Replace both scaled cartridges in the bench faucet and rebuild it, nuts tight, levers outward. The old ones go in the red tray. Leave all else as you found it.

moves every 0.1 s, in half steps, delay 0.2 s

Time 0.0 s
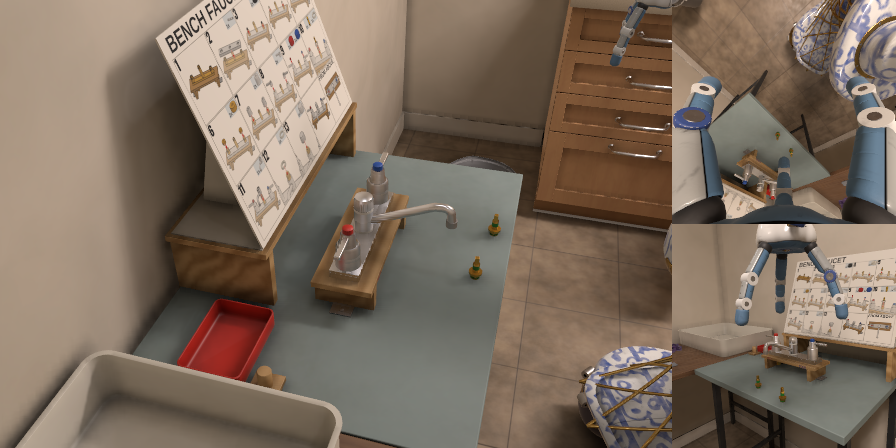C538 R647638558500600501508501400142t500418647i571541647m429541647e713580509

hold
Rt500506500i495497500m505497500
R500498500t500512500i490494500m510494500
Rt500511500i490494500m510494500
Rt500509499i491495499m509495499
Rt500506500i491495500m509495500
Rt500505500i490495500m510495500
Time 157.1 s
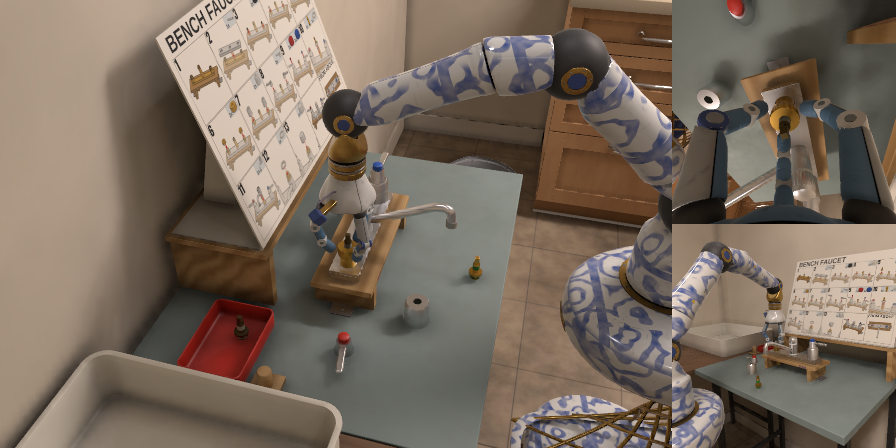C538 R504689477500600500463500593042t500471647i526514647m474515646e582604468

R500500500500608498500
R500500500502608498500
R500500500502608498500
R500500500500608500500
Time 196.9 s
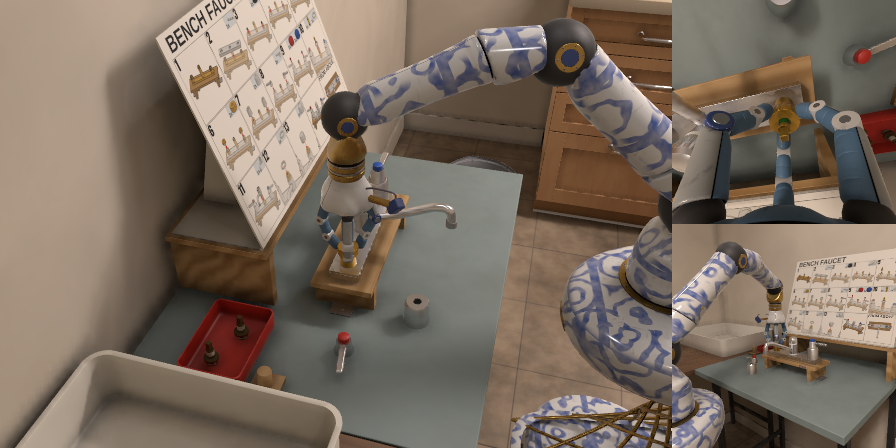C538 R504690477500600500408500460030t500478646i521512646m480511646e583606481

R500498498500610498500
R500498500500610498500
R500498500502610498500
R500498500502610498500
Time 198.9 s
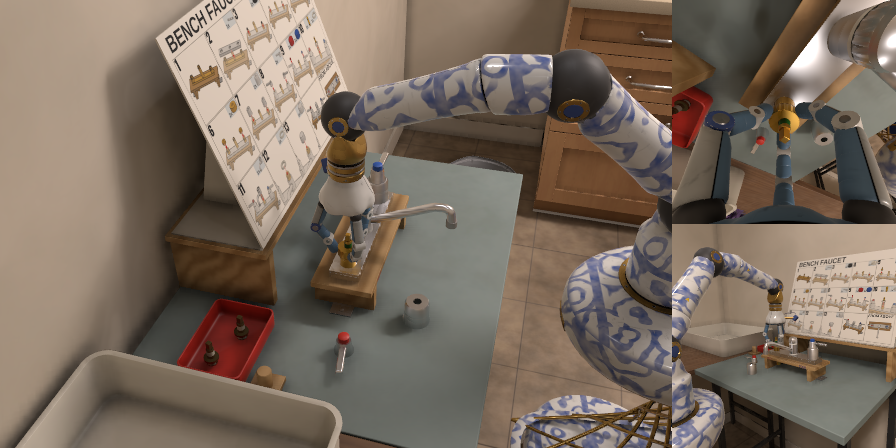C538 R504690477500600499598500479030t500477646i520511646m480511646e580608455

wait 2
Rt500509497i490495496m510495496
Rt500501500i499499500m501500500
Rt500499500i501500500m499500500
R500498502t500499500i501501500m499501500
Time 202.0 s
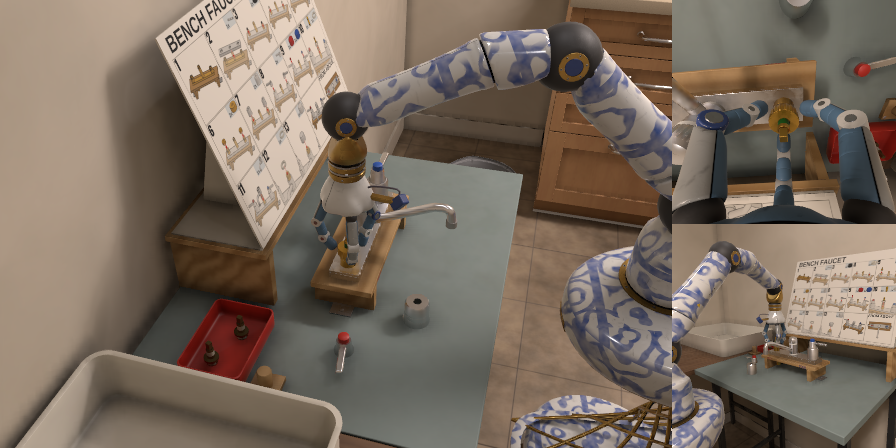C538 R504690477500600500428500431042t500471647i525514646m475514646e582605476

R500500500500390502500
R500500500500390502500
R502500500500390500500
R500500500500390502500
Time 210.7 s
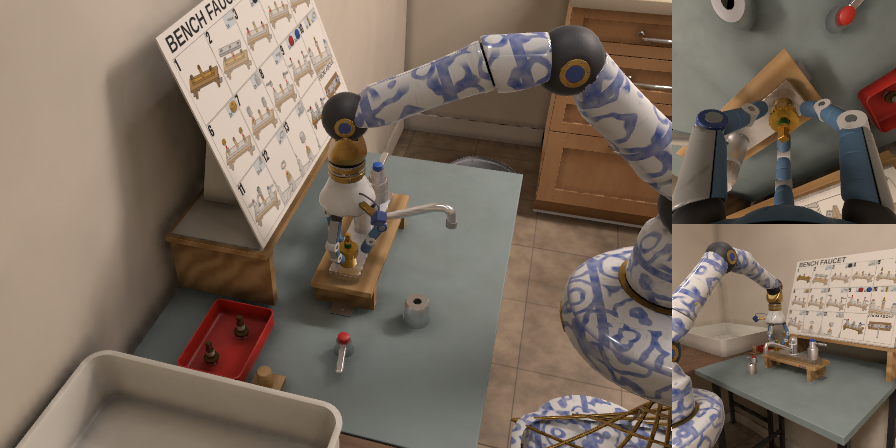C538 R504690477500600500401500485042t500471646i525515646m475514646e582605472

R500500500500390502500
R498500500500392502500
R500498500500390502500
R500500500500390502500
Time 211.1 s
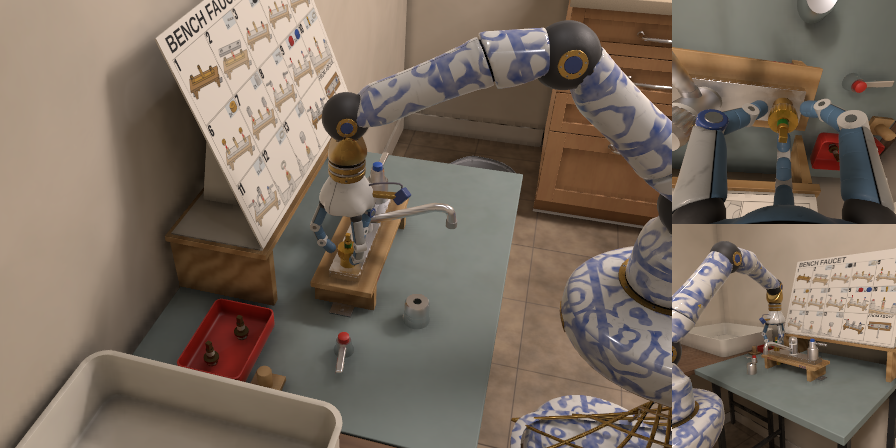C538 R504691476500600500444500417042t500471646i525515646m475514646e583605477

R502500502500390500500
R502500500500390500500
R500500500498390502500e500504516
R500498500498392502500
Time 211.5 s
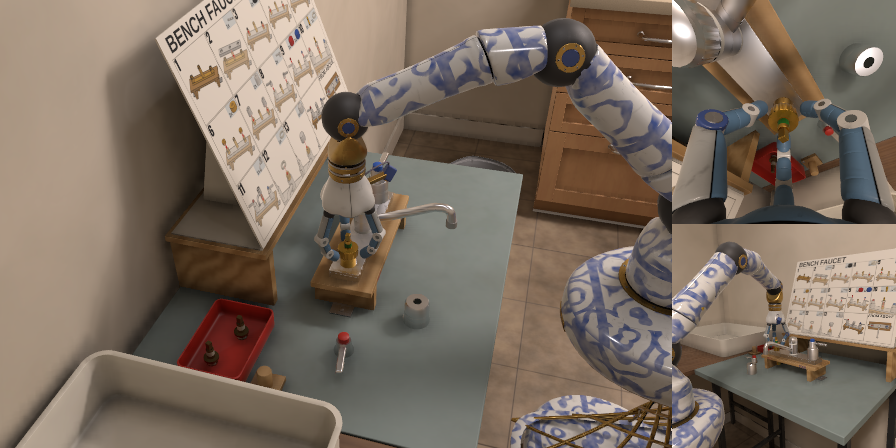C538 R504691477500600500523500403042t500471646i525515646m475514646e583606482

R500498500500390502500
R500500500500390502500
R500500500500390502500
R500500500498398502500
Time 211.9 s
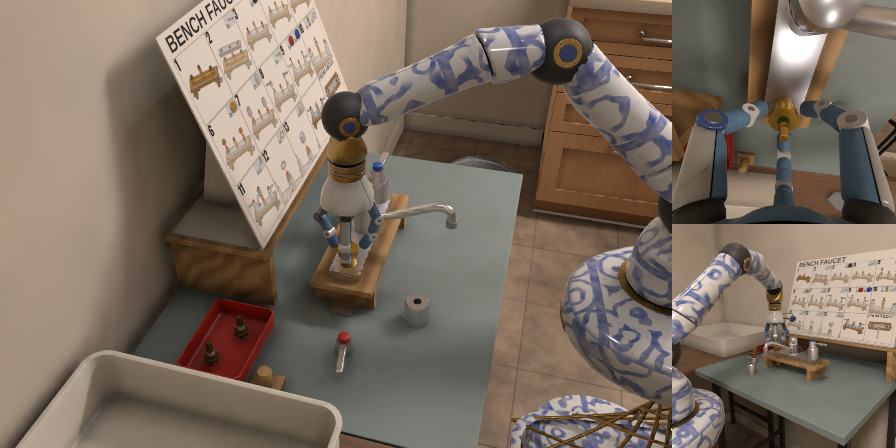C538 R504691477500600500587500452042t500471646i525515646m474514646e583607486

R500500502498436502500
R500500502500478500500
hold
R500500498500500500500
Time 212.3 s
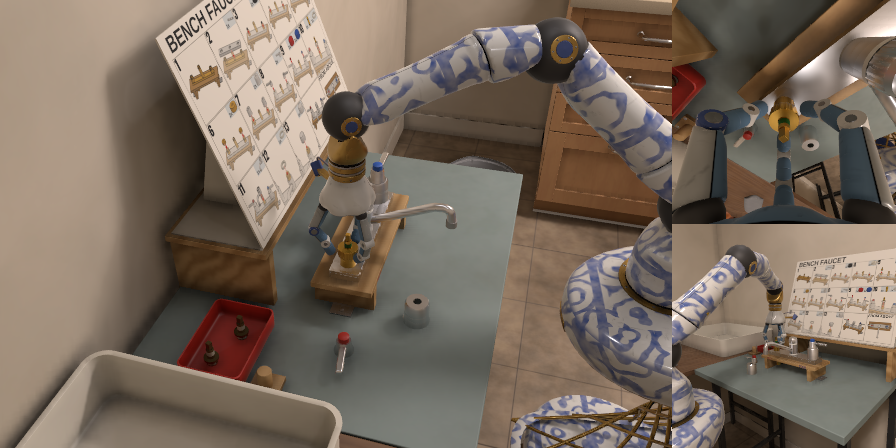C538 R504691477500600500600500509042t500471646i525515646m474514646e583609490

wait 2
R500502500t500502500i499499500m502499500
R500504500t500505500i497498500m504498500
hold
Rt500505500i497498500m504498500
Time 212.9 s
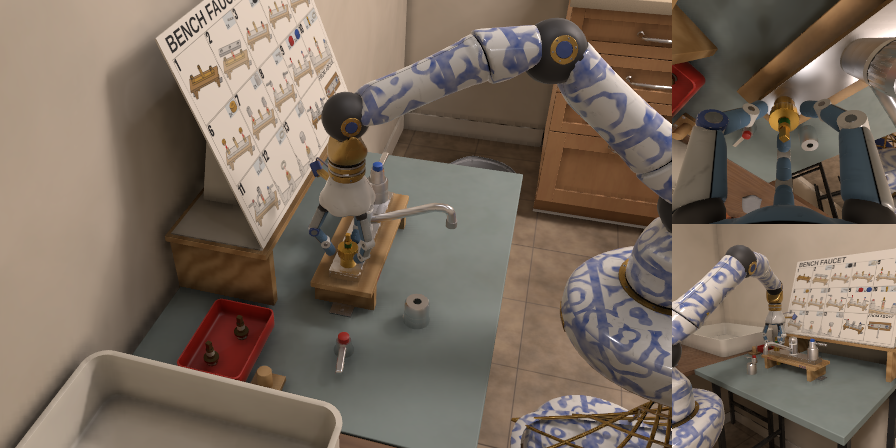C538 R504691476500600500600500509042t500471646i525515646m475514646e582609490

Rt500505500i497498500m504498500
R500500500500508500500t500499500i497498500m504498500
R500500500500546500500t500501500i499499500m501500500
R500500500500586498500t500513495i485492493m514492493
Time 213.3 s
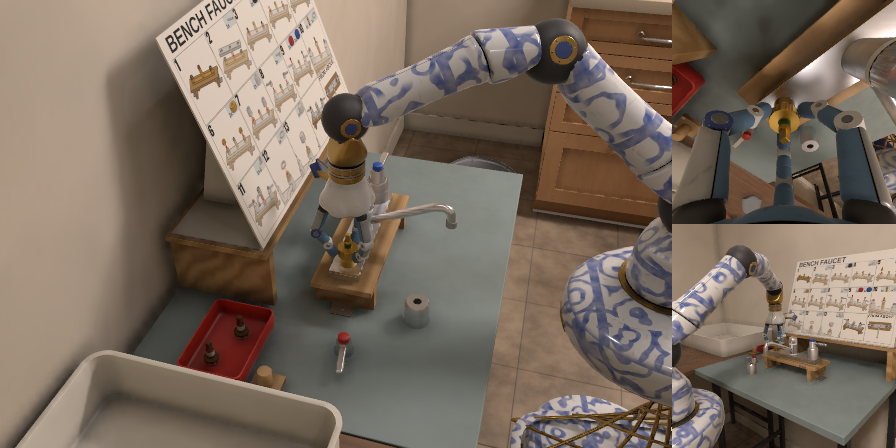C538 R504691476500600500600500509034t500476647i522513646m479512646e582609490

R500500500500604498500t500525488i472485483m527483483
R500500500502608498500t500531482i464481474m534478473
R502498500502610498500
R502498500500608498500i466481475m533479474
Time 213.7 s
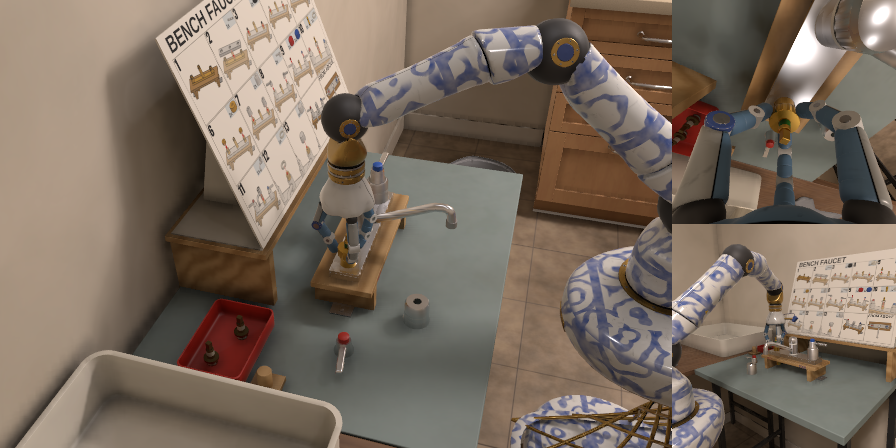C538 R504691477500600500590500457030t500477646i521512646m481512646e582608487

R502498500500608498500
R502498500500610498500
R502498498500610498500
R502498498500608498500
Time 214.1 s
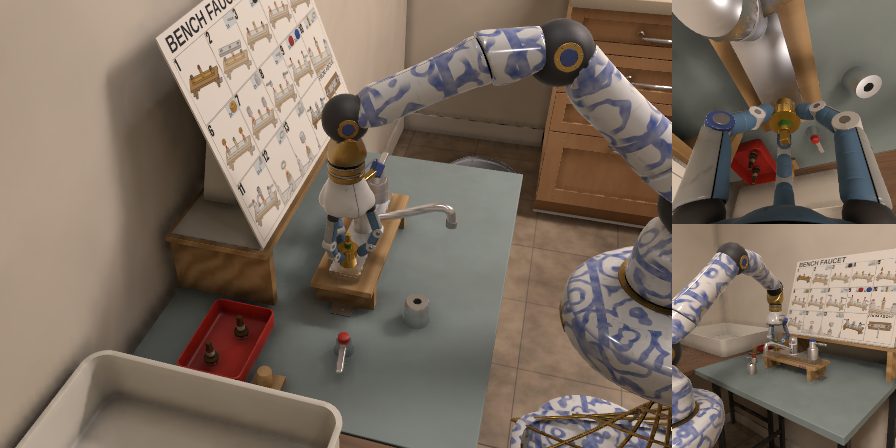C538 R504692477500600500531500405029t500478646i520512646m481511646e582606482

R502498498500608498500
R502498498500608498500
R502498498500608496500
R502498498500608496500
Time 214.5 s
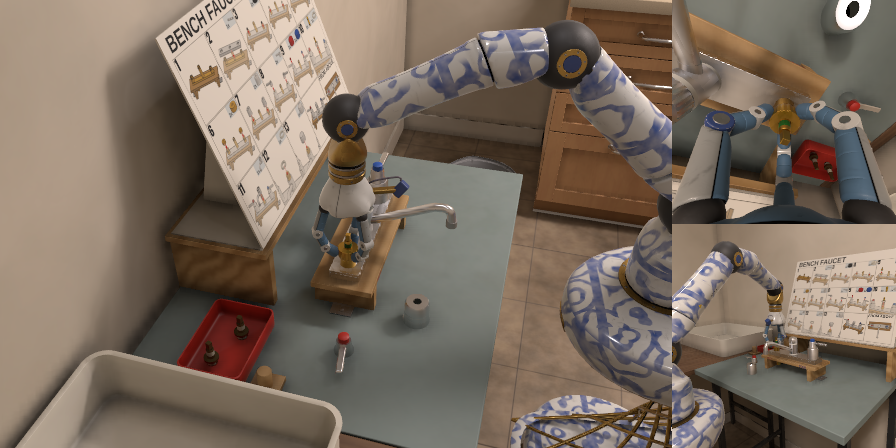C538 R504691477499600500451500413029t500478646i520512646m481511646e583605477

R502498498500608498500
R502498498502610498500
R500498498500608498500
R500498498500608498500
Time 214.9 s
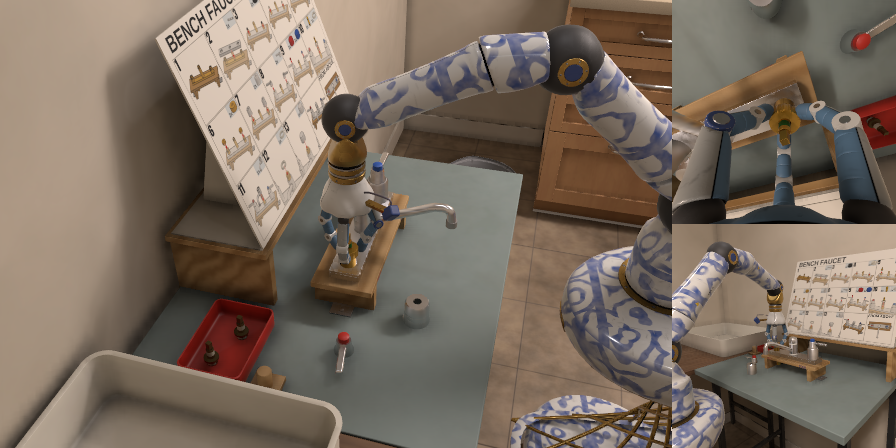C538 R504691477500600500403500476029t500478646i520512646m481511646e582605472

R500498498500608498500
R500498498500610498500
R500498498500610498500
R500498498500608498500
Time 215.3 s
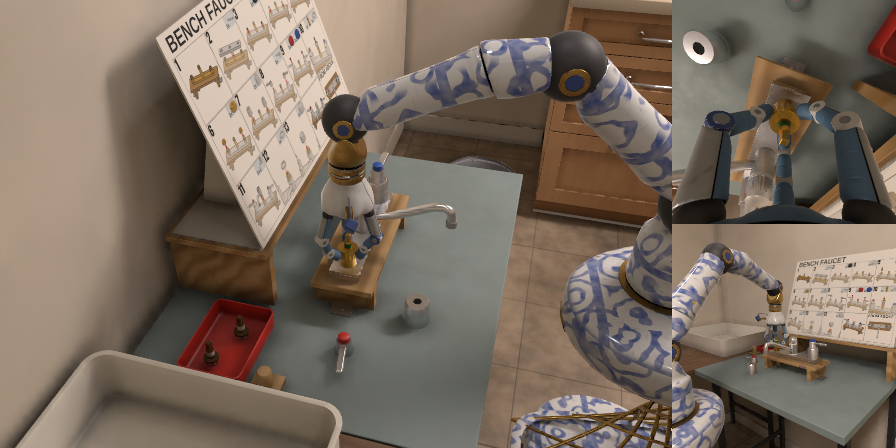C538 R504691477500600500416500554029t500478646i520512646m481511646e582605467

R500498500500608500500
R500498500502610500500
R500498500500608498500
R500498500500608498500
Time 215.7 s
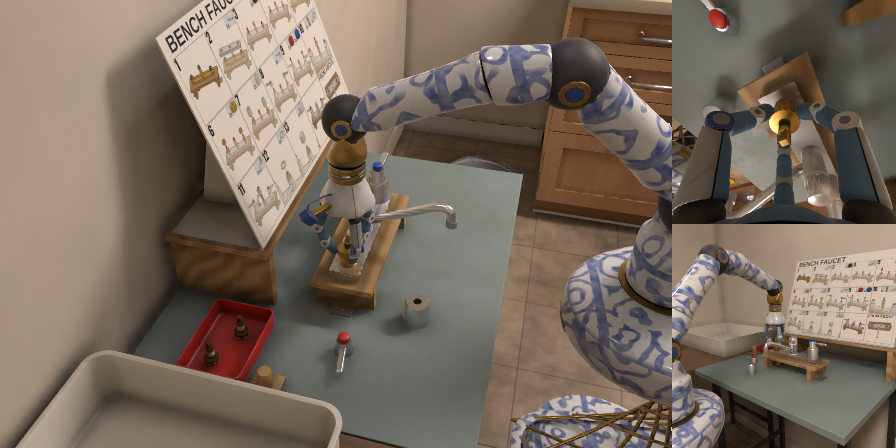C538 R505691477500600500483500598029t500478646i520512646m481511646e581606463

R500498500500608498500
R500498500500610498500
R500498502500610498500
R502498502502608498500
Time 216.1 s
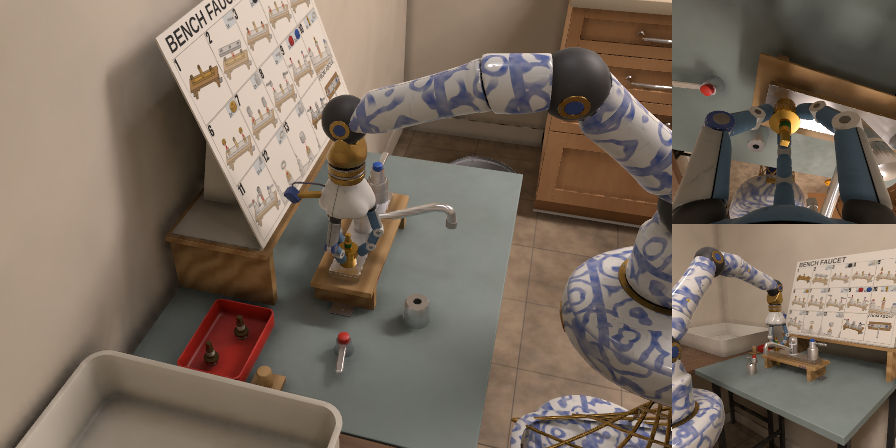C538 R504691476500600500560500580029t500478646i520512646m481511646e580607458

R502498502502608498500
R502498502500602498500
R502498502500564500500t500528484m531477475
hold
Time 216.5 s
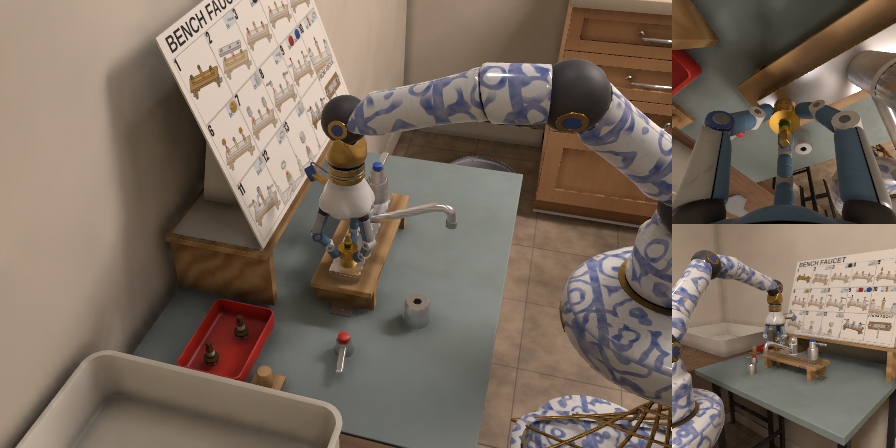C538 R504691476500600500599500511029t500478646i521510645m482513646e579609453

R502496502500504500500
hold
Ri464484475m531476474
hold
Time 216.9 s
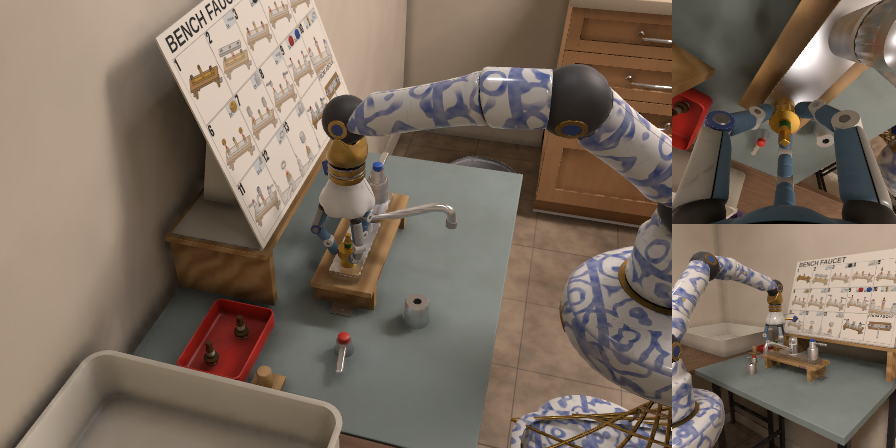C538 R504691476500600500598500482029t500478646i521510646m482513646e579610451

hold
R502498502500518500500e497506488
R502498502500534498500e490522463
R502498502502526498500
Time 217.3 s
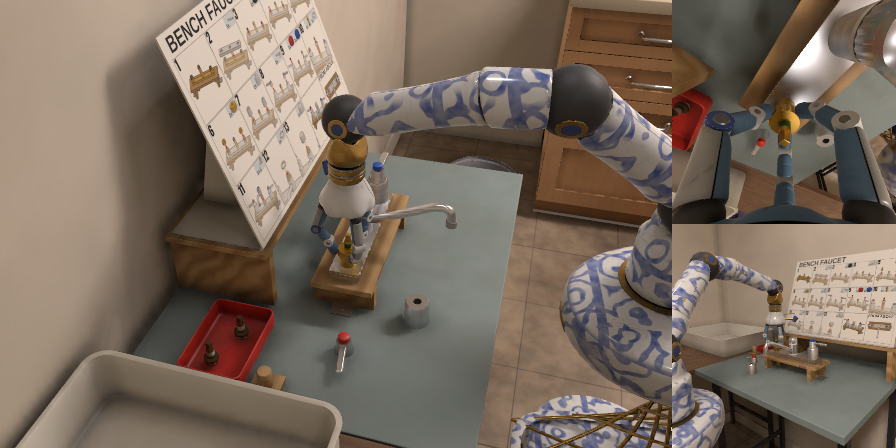C538 R504691476500600500598500482029t500478646i520511645m481512646e579610451

hold
R502498502500502500500i464484475m531475474e499504494
hold
hold
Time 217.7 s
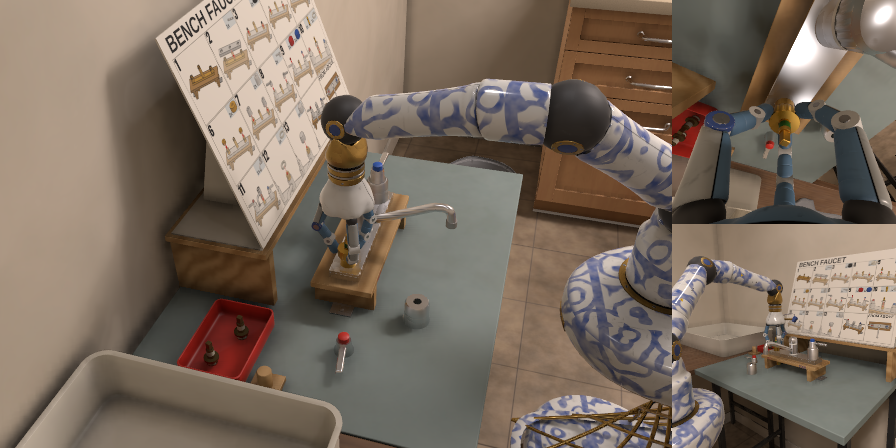C538 R504691476500600500594500467029t500478646i521510645m482512646e578613446

Rt500522489i472487483m524480482
R502500502t500508497i489496496m509492496
Rt500499500i501500500m500500501
R502498502t500499500i501501500m499501500
Rt500499500i501501500m499501500
Rt500499499i501501500m499501499
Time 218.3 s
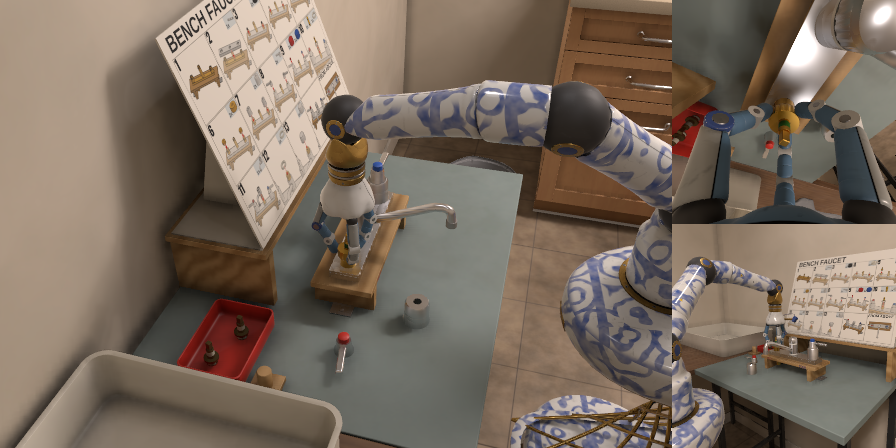C538 R504691476500600500594500467031t500476646i521511646m481513646e578613446

R500498500t500495499i504503500m495502499
R500492500t500488500i510507501m488506500
R500472500500496500500t500488500m489505500
R502448500500492500500t500493501
R510432495500488500500m497501500
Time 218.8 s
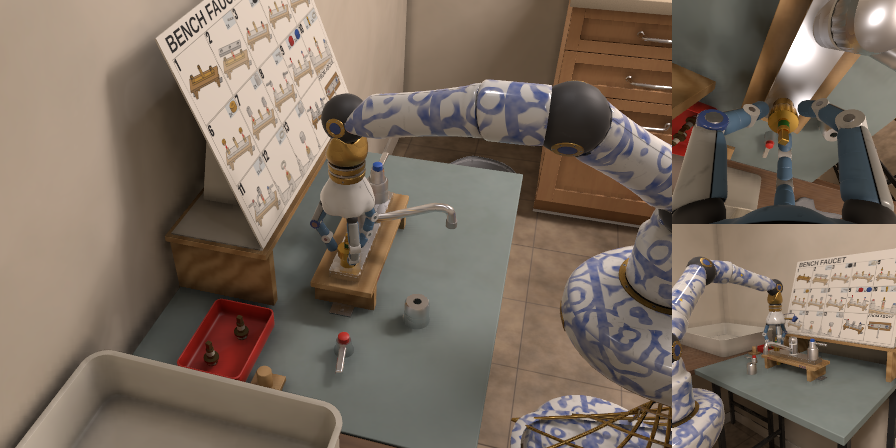C538 R505690477500600500594500466043t500470646i526514646m475516646e578613446

R521434490500486500500
R540454478500484500500
R559482466500484500500
R570510458500484500500i500501500
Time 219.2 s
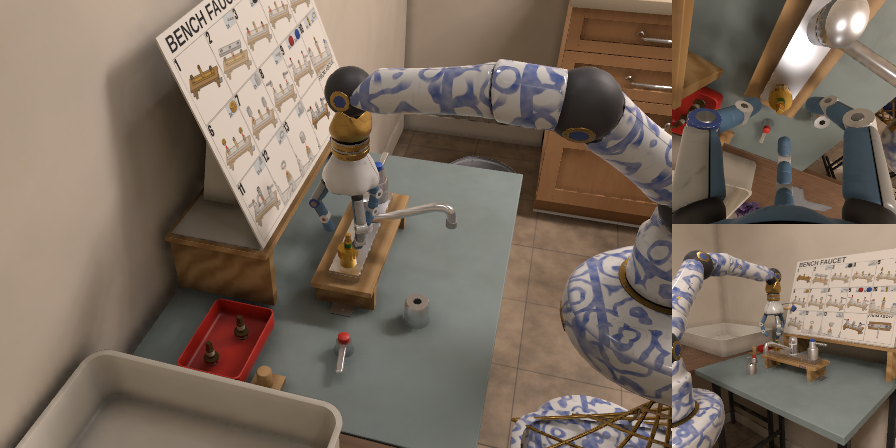C538 R507678476500600500597500474058t500463647i532518647m468519646e582607447

R572532458500484498500
R568552463500484498500
R563564465500482498500
R551572471500484500500
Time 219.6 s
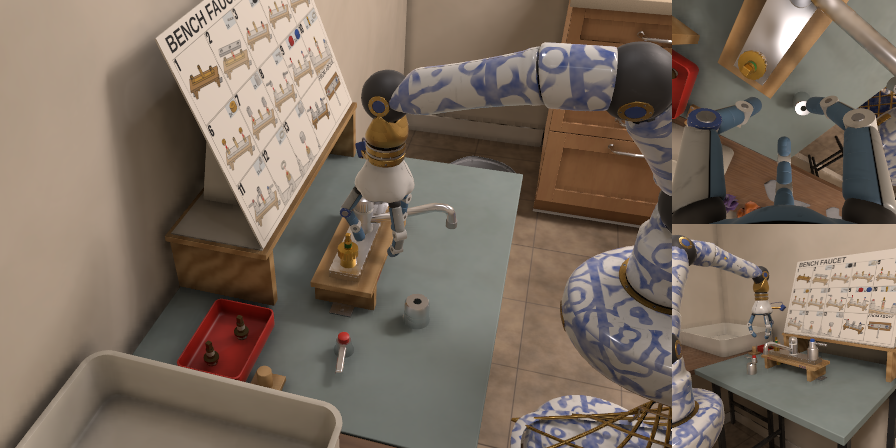C538 R521679467499600500599501486058t500463647i532519647m468519646e595598442

R540574478502486500500
R525566487502486500500
R512552495500488500500
R504530500
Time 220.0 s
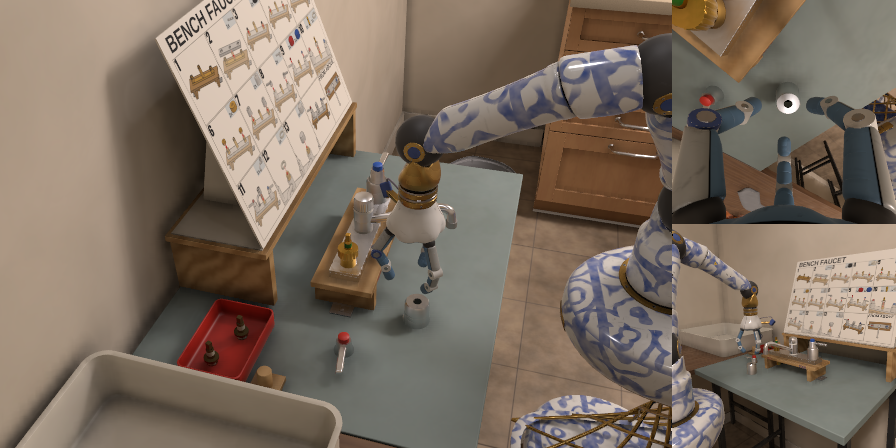C538 R532694461500600500600500498059t500463647i532519647m468519646e601595439

R502508500
hold
hold
hold
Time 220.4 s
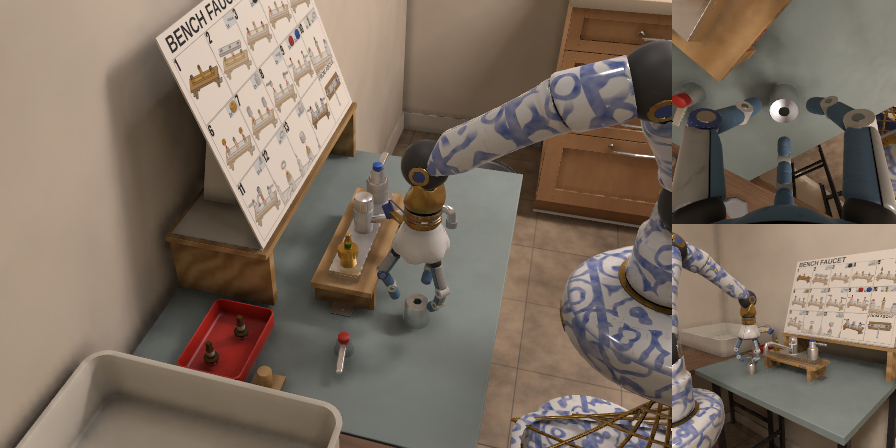C538 R534702460500600500600500503059t500463647i532519647m468519646e599596438

R500518500
R500534500
R500538500
R500530500
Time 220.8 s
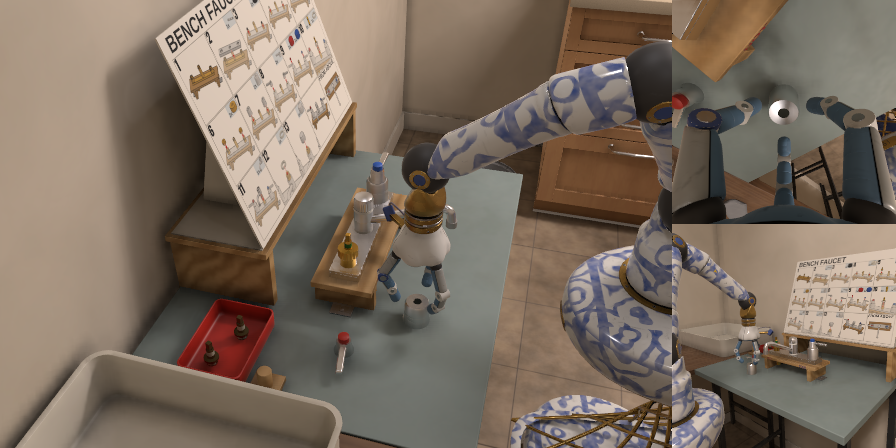C538 R534704460500600500600500504059t500463647i532519647m468519646e599597438

R502518500
hold
hold
hold
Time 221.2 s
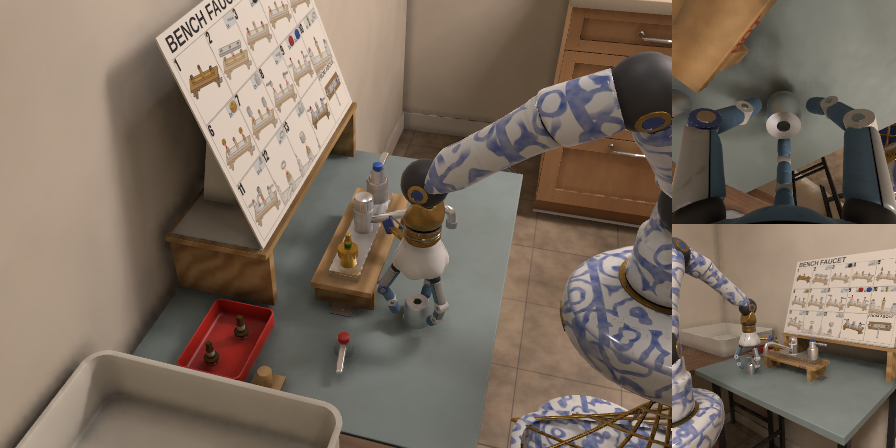C538 R534710460500600500600500504059t500463647i532519647m468519646e595600437

hold
R498502502t500506500i495497500m504498501
R498504502
Rt500506500m504498500
Rt500506500i495497500m505497500
Rt500506500i495497500m505497500
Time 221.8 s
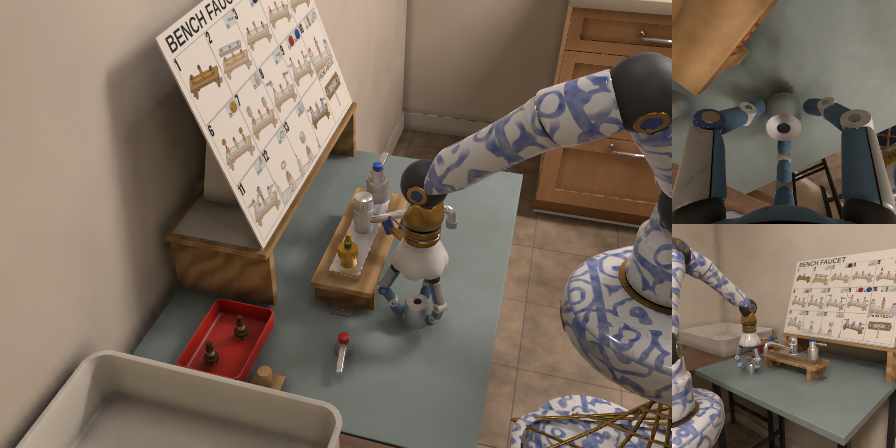C538 R533710460500600500600500504050t500468647i528517647m470517647e595600437

Rt500506500i495497500
Rt500501500i499499500m501499500
Rt500506498i493496497m507495497
Rt500510496i487492494m514492494
R500496500t500514494i482489492m518490492
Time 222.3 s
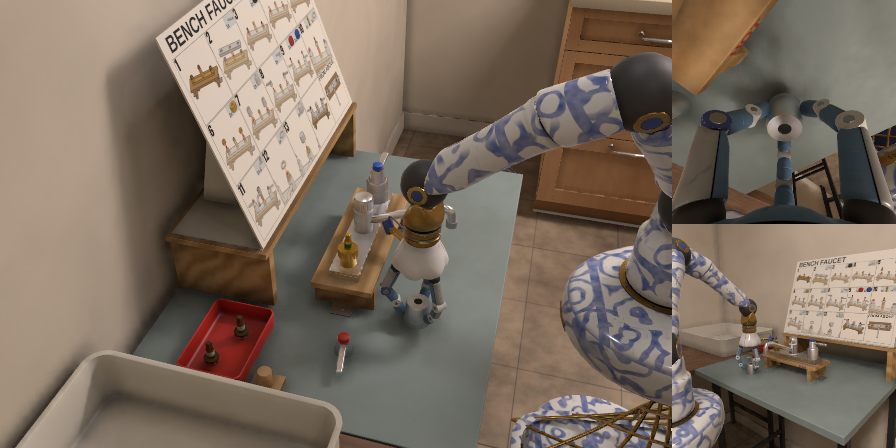C538 R534710460500600500600500503042t500473647i525515647m474516647e595600437

R500470500i483490492
R498438500500498500500
R492414503500496500500
R481402510500496500500
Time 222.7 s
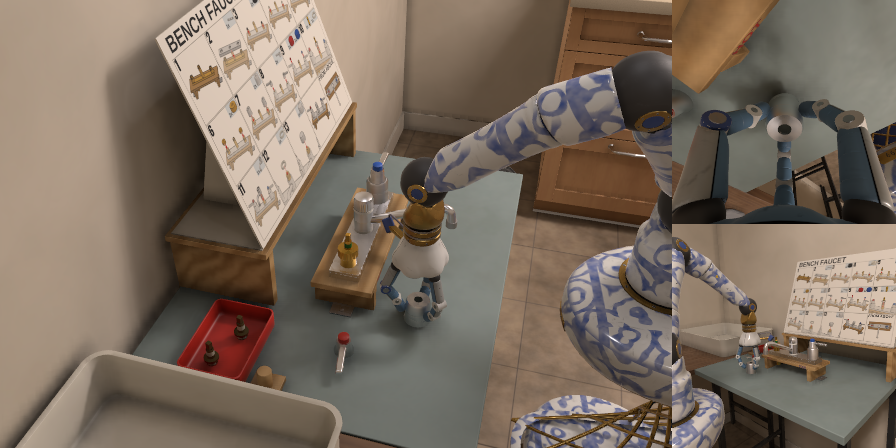C538 R533708460500600500600500503039t500474646i524514646m475515646e596599438

R466404518500496498500
R452410525500496498500
R439422533
R430434540500496500500
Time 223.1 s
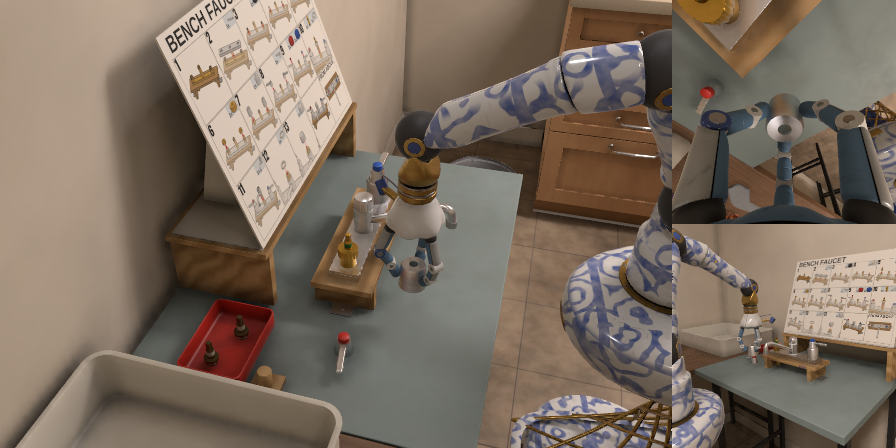C538 R530688462500600500600500506039t500474646i524514646m475515646e601594441

R420450545
R420464545498496500500
R434484539
R453500529498496502500
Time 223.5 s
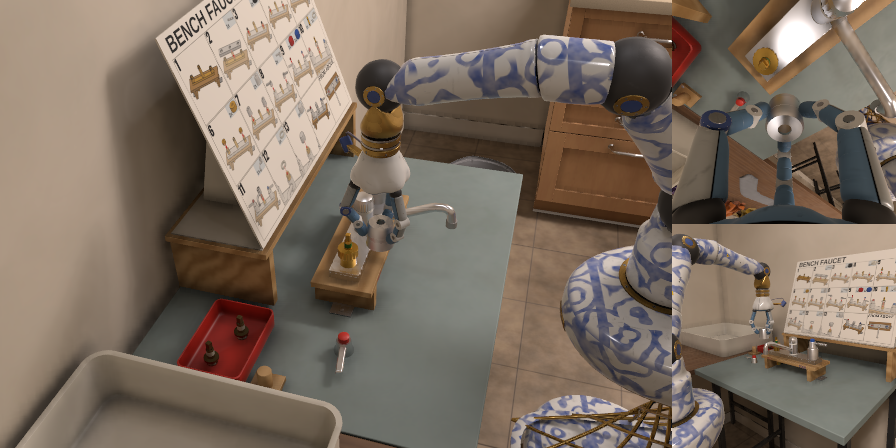C538 R515673470500600501600500508039t500474646i524514646m475515646e591599446

R475506515
hold
hold
hold
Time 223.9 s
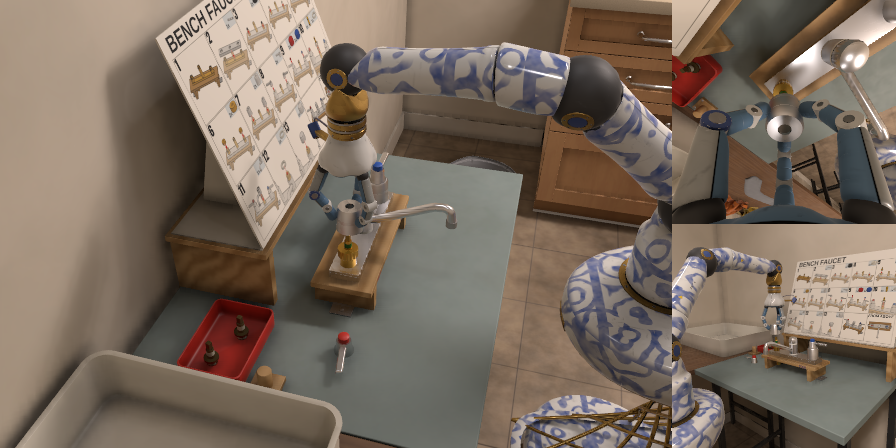C538 R505671477500600500599500511039t500474646i524514646m475515646e581607451

hold
R500498500
hold
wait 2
R498502502
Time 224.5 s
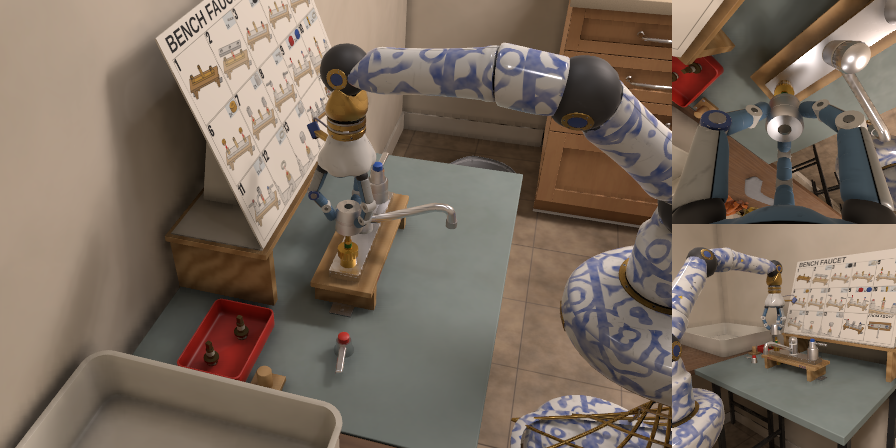C538 R505671477500600500599500511039t500474646i524514646m475515646e582607451

R496504502
R496510502
R498516500
R500526500
R502536500
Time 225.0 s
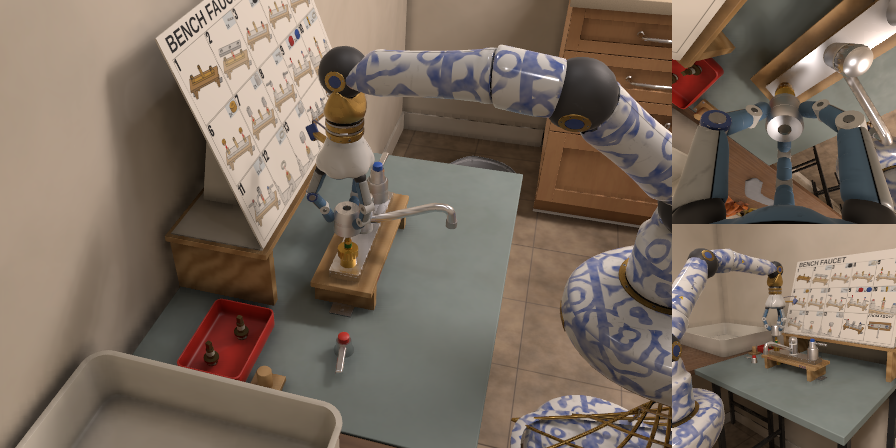C538 R504673477500600500599500511039t500474646i524514646m475515646e581607452

R500546500e492514485
R500552500e490516485
R500552500e493512491
R502546500e493510495
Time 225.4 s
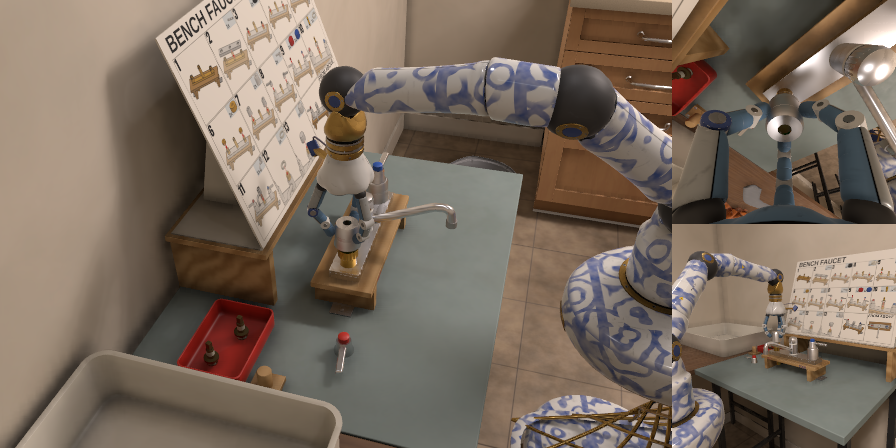C538 R504682477500600500599500511039t500474646i524514646m475515646e580609450

R500532500
R500520500
hold
R500502500
